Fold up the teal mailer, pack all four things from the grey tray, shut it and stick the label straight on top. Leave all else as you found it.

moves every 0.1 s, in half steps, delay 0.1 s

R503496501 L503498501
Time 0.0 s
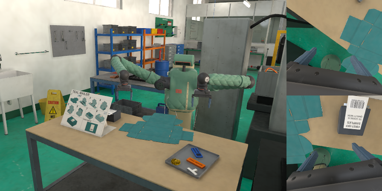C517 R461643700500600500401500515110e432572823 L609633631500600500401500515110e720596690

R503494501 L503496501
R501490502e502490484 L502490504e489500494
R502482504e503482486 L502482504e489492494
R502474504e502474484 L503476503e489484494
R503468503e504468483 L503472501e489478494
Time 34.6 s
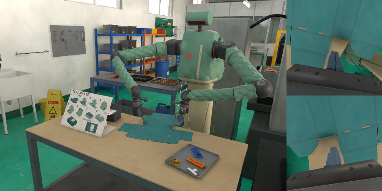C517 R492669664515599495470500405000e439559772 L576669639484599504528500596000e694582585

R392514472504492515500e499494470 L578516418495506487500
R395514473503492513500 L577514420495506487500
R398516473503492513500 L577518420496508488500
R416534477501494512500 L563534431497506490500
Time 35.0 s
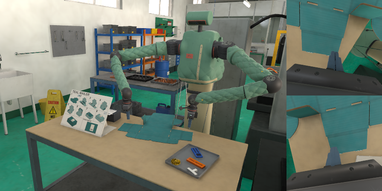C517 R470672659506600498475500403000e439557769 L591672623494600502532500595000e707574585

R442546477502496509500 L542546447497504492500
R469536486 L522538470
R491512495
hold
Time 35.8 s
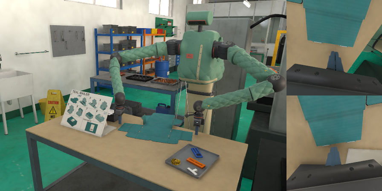C517 R456680655500600500478500402000e440560763 L601680611499600500535500594000e714573586

R489524483 L483524491
R495524487 L484524492
R504514492 L492516499
R510504497 L495506504
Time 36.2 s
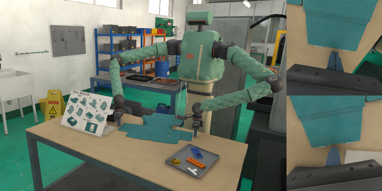C517 R454684652500600500478500402000e441563760 L598684610500600500535500594000e710575585

R513504497 L491504505
R515504496 L489504506
R515504496 L488504504
R515502496e502502480 L488504504
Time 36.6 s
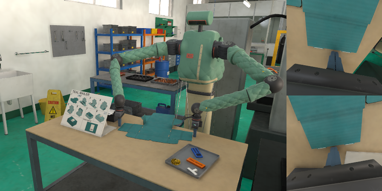C517 R455684652499600500478500402000e441563759 L597684610500600500535500594000e708575585

R515502496497498500500 L488502504
R509500498487498503500 L492500503487500505500
R507498499474500505500 L494498505476500511500
R510498503467502506500 L494498505468498515500
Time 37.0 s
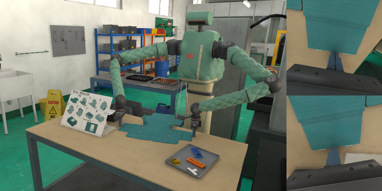C517 R456684651498600497479497402000e440562760 L596684610500600497535503593000e707576585

R511496501467506506500 L492498506468494515500
R513496500477516503500 L491496505480484510500
R513494500490524497500 L491494505495476509500
R515486496494518482500 L490486503505480519500e518504506
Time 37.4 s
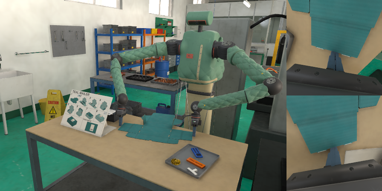C517 R456684652492597477474476407000e440563770 L596684610494597477530524592000e709579587

R519474495491506469500 L491476505510492533500
R523460494489500463500 L486460508512500539500
R532448493488498461500 L479450512512502541500
R541442491490496465500e499492508 L467440513511502537500
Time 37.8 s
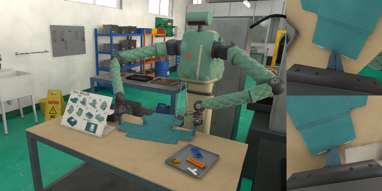C517 R457680651506596473462477410000e440562775 L595680610480596481517523596000e718578589

R544440488493496468500e498492501 L461438512512504531500
R550432483495492474500 L450430514510508525500
R558432483496490478500 L442430517508510519500
R572428479497490487500 L429428523505510513500e454484477
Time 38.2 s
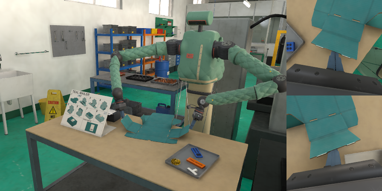C517 R463670650525592469460480411000e439559779 L589670613462592487515520597000e725575591

R582436479501492494500 L424438526505508506500e429488471
R596446473503494498500 L411448529504506502500e404496468
R600462472 L405464528e392508473
R605476469502498499500 L399476530e386516477
